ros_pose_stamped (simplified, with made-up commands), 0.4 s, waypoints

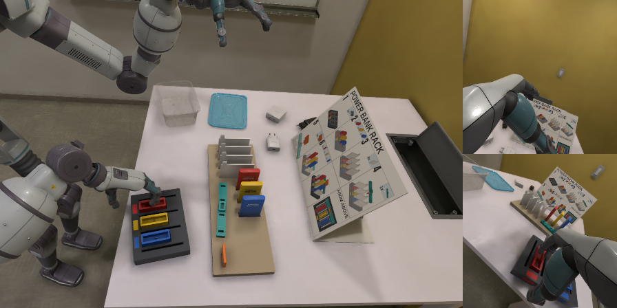R 525 -73 80, 2 -2 -100, 90 44 1, 87, tips 21 5 153, 34 112 154, 9 111 154. L 752 288 493, 64 -55 -53, -73 -64 -22, 119, tips 21 14 152, 30 -130 154, 6 -130 154. Base. Camera 845 -520 876, -7 67 -74, 97 20 10
right_pose: {position: {x: 0.5252, y: -0.0733, z: 0.0799}, orientation: {x: 0.527, y: 0.850, z: -0.004, w: 0.016}}
right_gripper: {position: 0.0867}
right_thumb: {thumb_x: 0.0213, thumb_y: 0.0046, thumb_z: 0.1533}
right_index: {index_x: 0.0337, index_y: 0.1122, index_z: 0.1544}
right_middle: {middle_x: 0.0090, middle_y: 0.1110, middle_z: 0.1543}
left_pose: {position: {x: 0.7516, y: 0.2881, z: 0.4932}, orientation: {x: 0.775, y: -0.408, z: 0.471, w: 0.107}}
left_gripper: {position: 0.1190}
left_thumb: {thumb_x: 0.0214, thumb_y: 0.0135, thumb_z: 0.1519}
left_index: {index_x: 0.0299, index_y: -0.1296, index_z: 0.1536}
left_middle: {middle_x: 0.0058, middle_y: -0.1301, middle_z: 0.1545}
base: {forward: 0.0000, left: 0.0000, turn_left: 0.000}

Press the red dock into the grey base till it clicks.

right_pose: {position: {x: 0.5254, y: -0.0734, z: 0.0736}, orientation: {x: 0.527, y: 0.850, z: -0.009, w: 0.015}}
right_gripper: {position: 0.0850}
right_thumb: {thumb_x: 0.0213, thumb_y: 0.0052, thumb_z: 0.1533}
right_index: {index_x: 0.0339, index_y: 0.1103, index_z: 0.1546}
right_middle: {middle_x: 0.0089, middle_y: 0.1112, middle_z: 0.1543}
left_pose: {position: {x: 0.7517, y: 0.2880, z: 0.4931}, orientation: {x: 0.775, y: -0.408, z: 0.471, w: 0.107}}
base: {forward: -0.0001, left: -0.0002, turn_left: 0.000}
